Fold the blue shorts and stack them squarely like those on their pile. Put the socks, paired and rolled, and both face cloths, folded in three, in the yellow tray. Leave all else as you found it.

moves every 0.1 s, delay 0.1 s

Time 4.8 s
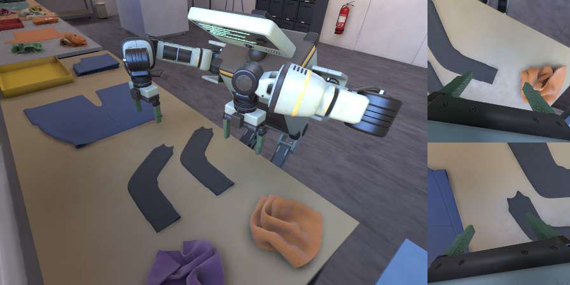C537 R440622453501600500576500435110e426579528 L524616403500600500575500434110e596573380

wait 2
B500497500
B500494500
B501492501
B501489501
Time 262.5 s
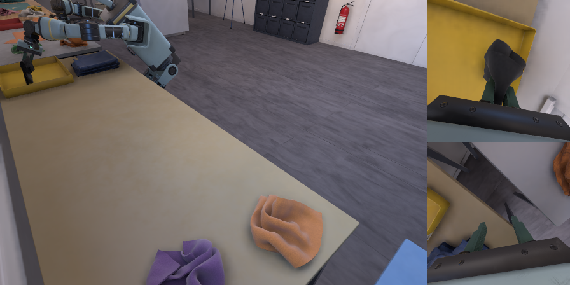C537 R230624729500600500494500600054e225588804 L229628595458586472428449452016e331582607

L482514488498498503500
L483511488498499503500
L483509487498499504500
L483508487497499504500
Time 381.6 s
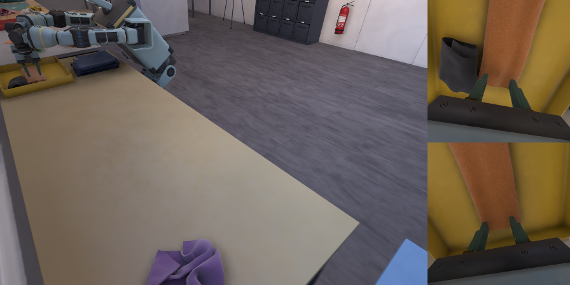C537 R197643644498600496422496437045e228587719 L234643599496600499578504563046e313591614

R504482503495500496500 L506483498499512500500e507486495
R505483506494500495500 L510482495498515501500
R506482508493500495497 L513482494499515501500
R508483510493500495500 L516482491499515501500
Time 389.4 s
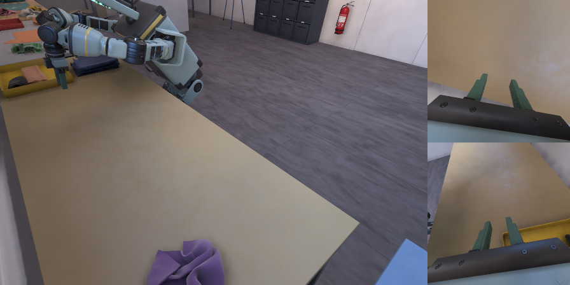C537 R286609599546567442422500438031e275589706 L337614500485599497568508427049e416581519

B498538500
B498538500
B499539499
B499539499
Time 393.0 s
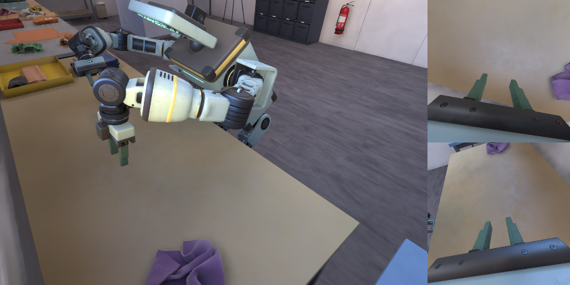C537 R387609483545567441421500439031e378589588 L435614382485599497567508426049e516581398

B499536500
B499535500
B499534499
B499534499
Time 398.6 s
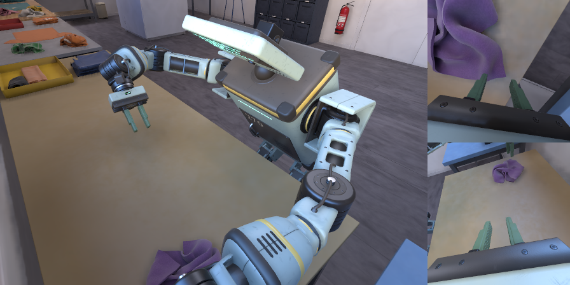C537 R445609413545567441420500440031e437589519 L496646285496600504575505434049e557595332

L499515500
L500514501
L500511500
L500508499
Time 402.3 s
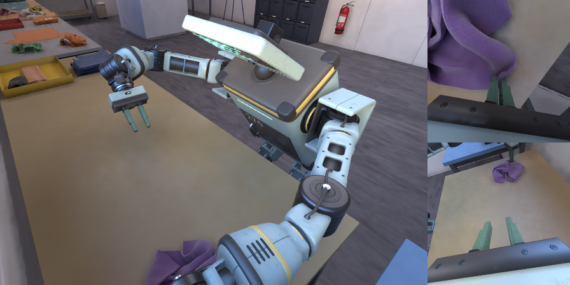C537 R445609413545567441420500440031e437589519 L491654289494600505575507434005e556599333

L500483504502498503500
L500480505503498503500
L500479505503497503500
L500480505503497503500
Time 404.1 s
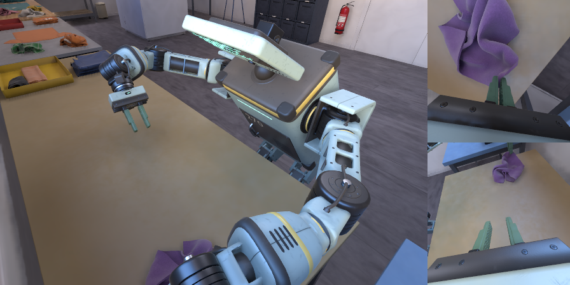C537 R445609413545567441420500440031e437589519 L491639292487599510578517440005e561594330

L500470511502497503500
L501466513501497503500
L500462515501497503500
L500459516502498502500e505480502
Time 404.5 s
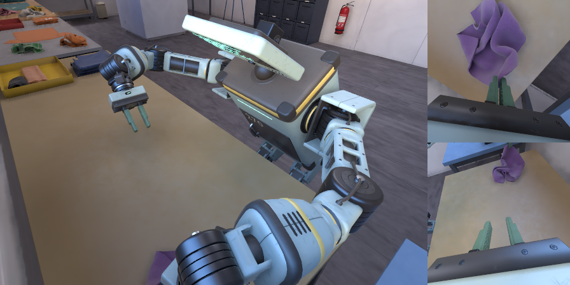C537 R445609413545567441420500440031e437589519 L491630296482598512579521443005e566589329

L499459517502498502500e503479503
L499461518502497503500
L499462518501497503500
L499462519499497503500
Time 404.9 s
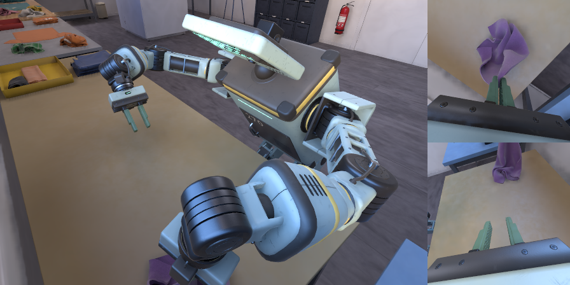C537 R445609413545567441420500440031e437588519 L491610304477597513581526447005e568581330

L497461523498496503500
L498461524499496503500
L498460525499497504500
L497461525499496504500
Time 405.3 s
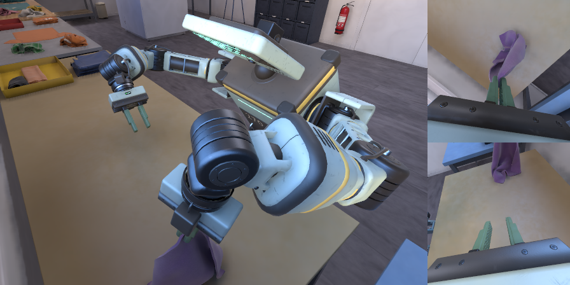C537 R445609413545567441420500440031e437588519 L490593313473596509583528451005e570574331

L497464524498496503500
L497467522498496503500
L498473518499496504500
L498479513499497503500e503487507
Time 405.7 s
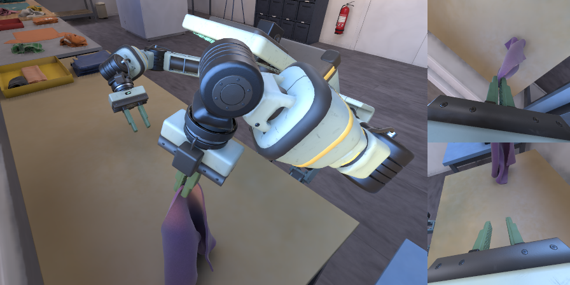C537 R445609413545567441420500440031e437588519 L488577324467594505584531455005e570567334

L499488507499498502500e503490505
Le501498501
hold
hold
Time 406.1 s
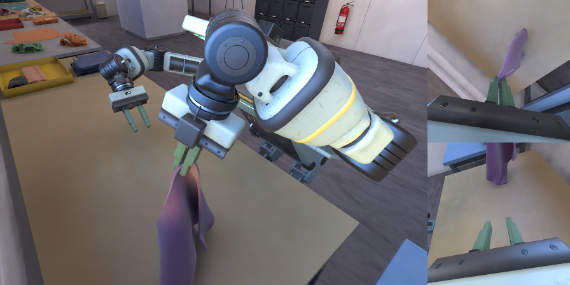C537 R445609413545567441420500440031e437589519 L488571328464593502584534458005e570563336

L500500500
hold
hold
hold
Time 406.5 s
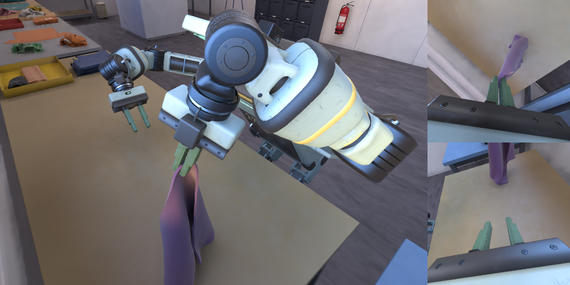C537 R445609413545567441420500440031e437589519 L488571327464593502584533458005e570563336

hold
hold
hold
hold
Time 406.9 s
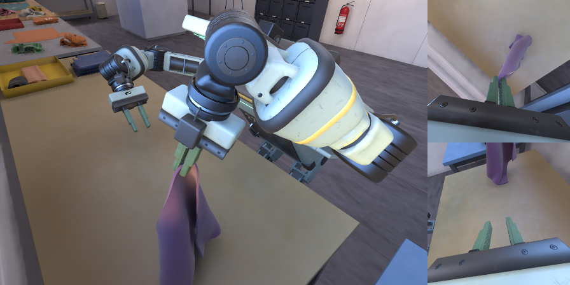C537 R445609413545567441420500440031e437589519 L488571327464593502584533458005e570563336

hold
hold
hold
hold
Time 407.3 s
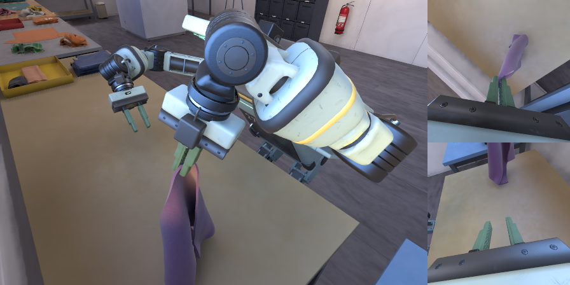C537 R445609413545567441420500440031e437589519 L488571327464593502584533458005e570563336

hold
hold
hold
hold
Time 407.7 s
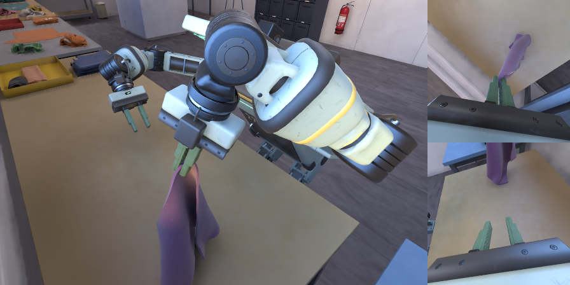C537 R445609413545567441420500440031e437589519 L488571327464593502584533458005e570563336

hold
hold
hold
hold
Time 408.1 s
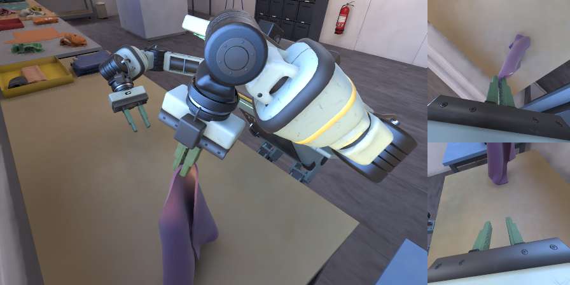C537 R445609413545567441420500440031e437589519 L488571327464593502584533458005e570563336

hold
hold
hold
hold
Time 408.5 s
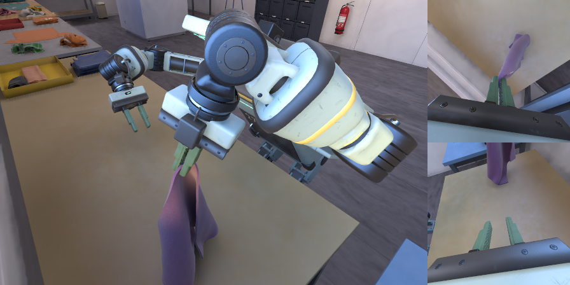C537 R445609413545567441420500440031e437589519 L488571327464593502584533458005e570563336

hold
hold
hold
hold
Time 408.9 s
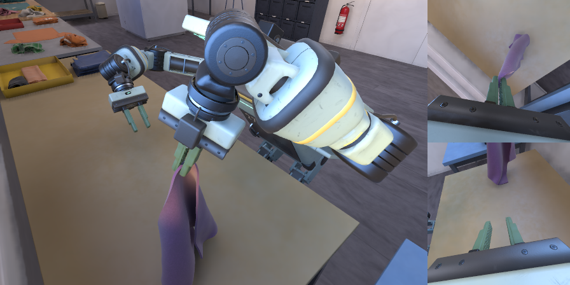C537 R445609413545567441420500440031e437589519 L488571327464593502584533458005e570563336

hold
hold
hold
hold
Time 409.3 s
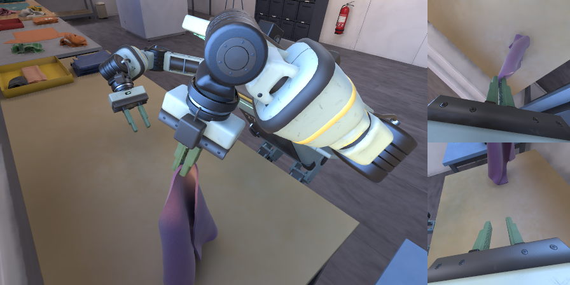C537 R445609413545567441420500440031e437589519 L488571327464593502584533458005e570563336

hold
hold
hold
hold
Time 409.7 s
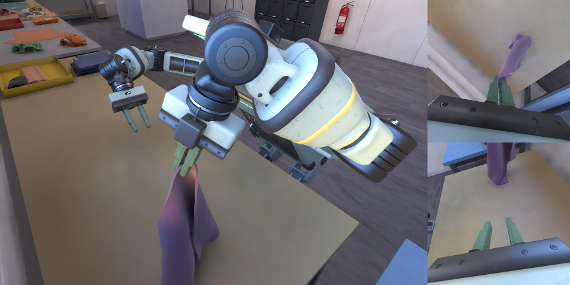C537 R445609413545567441420500440031e437589519 L488571327464593502584533458005e570563336

hold
hold
L500499500500499500500
R500500500499500499500 L499495503501494501500
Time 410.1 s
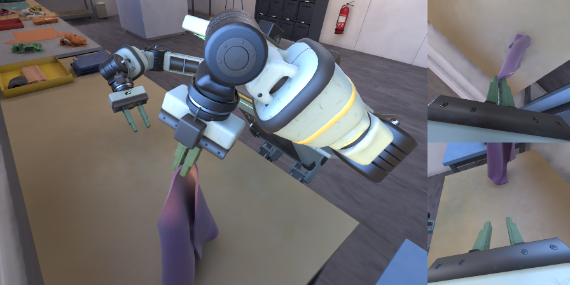C537 R445609413545567441420500440031e437589519 L488571327464593502584533458005e570563336

R501499500497500498500 L499490507503488502500
R501499500497500498500 L499485510503485502500
R501500500497500498500 L499482511503485501500
R501500499497500498500 L498481513503485501500
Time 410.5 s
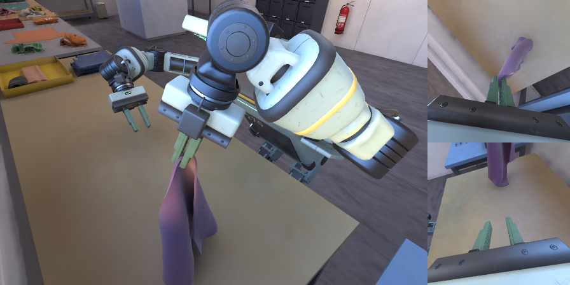C537 R446608412546564439420500440031e437590520 L487567330462592499589536472005e570561337

R501500499497500498500 L498480513503485502500
R502499499497500498500 L499480514503485502500
R502499500497500497500 L499482514503485502500
R502499500497500497500 L499485513503485501500
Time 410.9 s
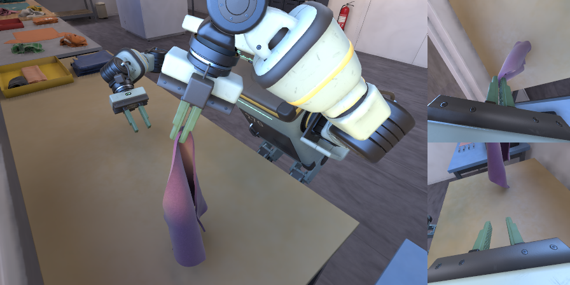C537 R446608412548560436420500440031e436592521 L487559336461592495592539494005e569556341

R501500499497500498500 L499488511503485501500
R501500499497500498500 L498491510504485502500
R502500499497500498500 L498494510505484503500
R502499499497500498500 L499495510505484503500
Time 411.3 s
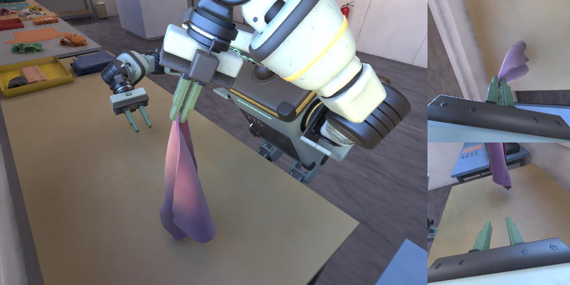C537 R447608412550555433420500440031e436594522 L486553341460591490590541517004e567552345

R502499500497500498500 L499495509505484502500
R502499500496500498500 L499495509506484502500
R502500499496500497500 L499495509506484502500
R502500499497500497500 L499495509505484502500
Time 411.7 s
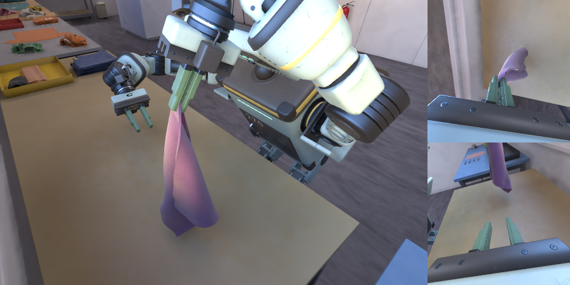C537 R448608412552551431420500440031e437596524 L485551344460591488582542539004e567550347

R502499499497500498500 L499496508505484502500
R502499499497500498500 L499497508506484503500e502493505
R502500499497500498500 L499496508506483503500
R502500499497500498500 L499496508505484502500
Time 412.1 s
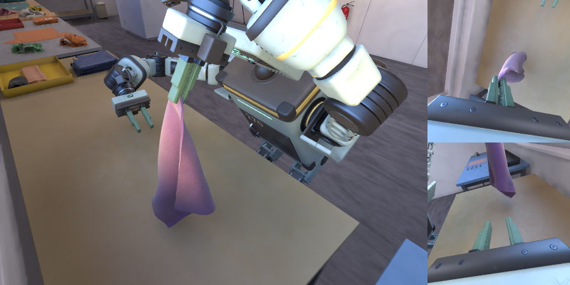C537 R449608411554545428420500440031e437598525 L485549349460590485566540563004e567547349

R501500499497500498500 L499497508505484502500
R501500499497501498500 L499498507506484502500
R502499499497501497500 L499498507506484503500
R502499499496500497500 L499498507505483503500
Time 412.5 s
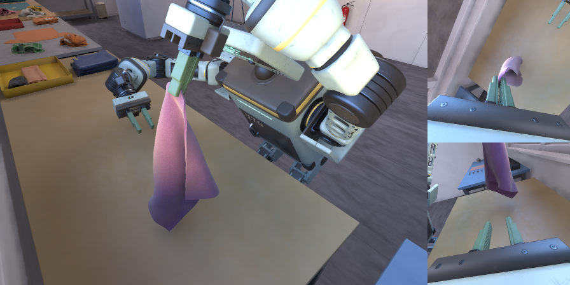C537 R449608411554540426420500441031e437600526 L484548352461590483547536580004e566545351

R502500498496500498497 L499499507505484502500
R502500498497501498500 L499500506505484502500
R503500498497501497500 L500499505506484502500
R503500498496500497500 L500499505506484503500
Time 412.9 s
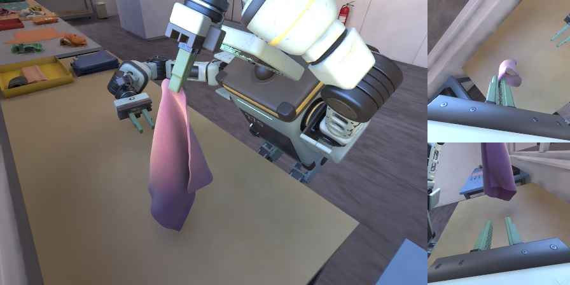C537 R450607410555534424419500441028e437602526 L484548355462590480524530592004e566543353

R502500498496500498500 L499500506506484503500
R502500498497501498500 L499500506505484503500
R502500498497501498500 L499500506505484504500
R503501497496501498500 L499500505506484504500
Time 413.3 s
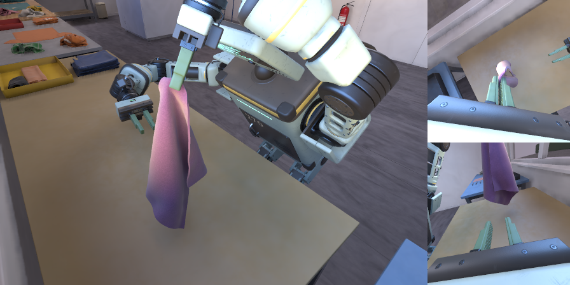C537 R451607409556528422419500442028e437604527 L484547357463590479500523597004e565543354

R503501497496500497500 L499499504506484503500
R502500498497500497500 L499499505506484503500
R502500498497501498500 L499500505506483504500
R503500497496501498500 L500500505505484504500
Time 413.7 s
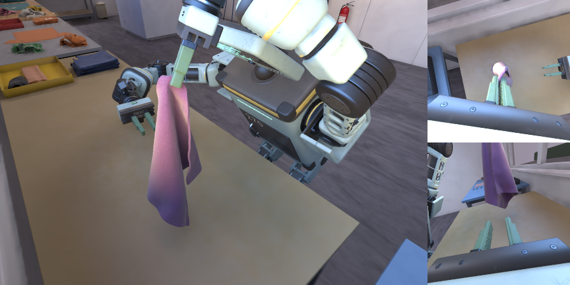C537 R452608408556522420418500442028e437607527 L483547359463590478478515597004e564543355

R503500497496501498500 L500500505505484503500
R502500498497500497500 L499500504506484503500
R502501498497500497500 L499500504506484503500
R502500498496501498500 L499500504506484503500
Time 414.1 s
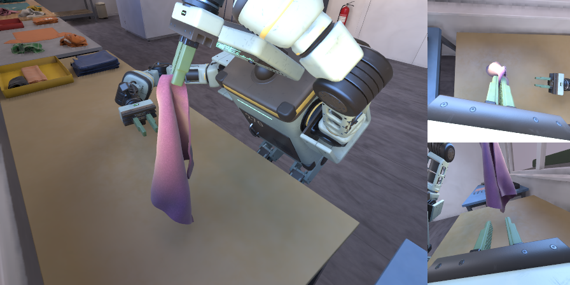C537 R453608407556515418418500443028e438610527 L483547362464590476452504588004e563542356

R502500498496501498500 L499500503506484504500
R502500498497500497500 L500500503505484504500
R502500498497500497500 L500500503505484503500
R501499499496501498500 L499500503506484503500
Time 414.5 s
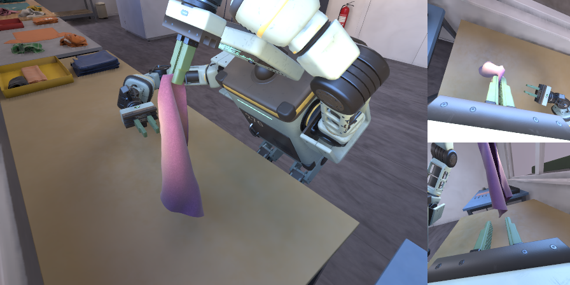C537 R454608406556509417417500444028e438613527 L483547363465590475432493573004e562542357

R501500500497501498500 L499500502506485503500
R500500500498500499500e500500501 L500500501503490502500
hold
hold
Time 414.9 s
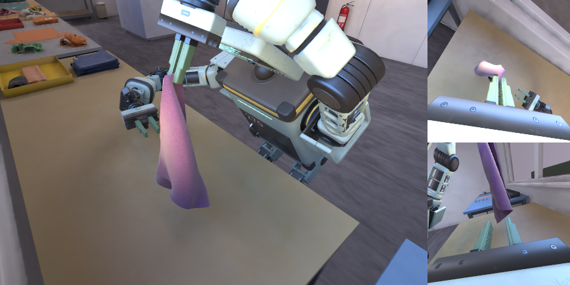C537 R455608406555504417417500445028e438615527 L482547364466591475419486557004e560542358

hold
hold
hold
hold
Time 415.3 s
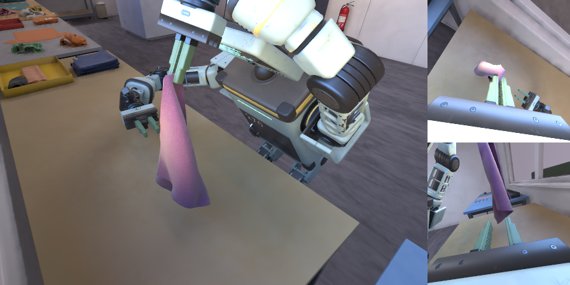C537 R455607406555504417417500445028e438615527 L482547364466591475419486557004e560542358

hold
hold
hold
hold
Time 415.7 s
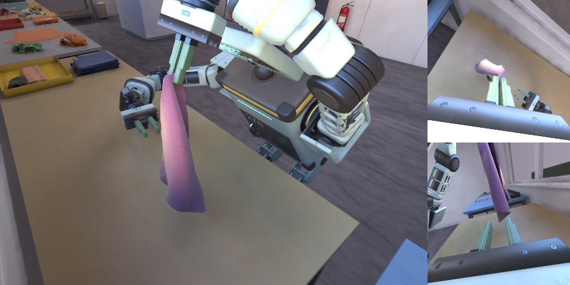C537 R455607406555504417417500445028e438615527 L482547364466591475419486557004e560542358

hold
hold
hold
hold
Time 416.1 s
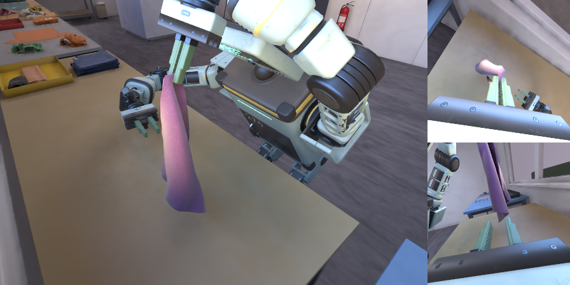C537 R455607406555504417417500445028e438615527 L482547364466591475419486557004e560542358

hold
hold
hold
hold
